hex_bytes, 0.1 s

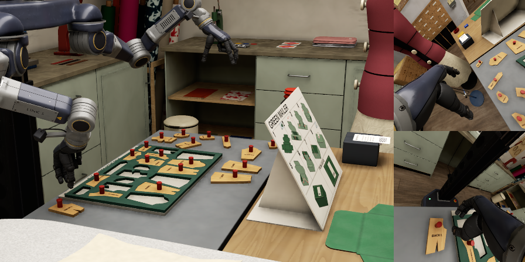R -357 543 1351, 1 100 2, -57 -1 82, 30, tips 15 25 124, 24 69 126, 6 69 125, -10 40 66, -22 39 59. L 79 323 1994, 0 100 0, -93 0 36, 96, tips 15 12 123, 23 -106 124, 6 -106 125, -10 -40 66, -21 -39 60. Base. Camera 612, 0 29 96, 100 1 0

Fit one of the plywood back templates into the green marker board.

87E7CD8267F77FF688B09800800800800800800800800800800800800800800800800800800800800800000800800800800800800800800800800800800800800800800800800
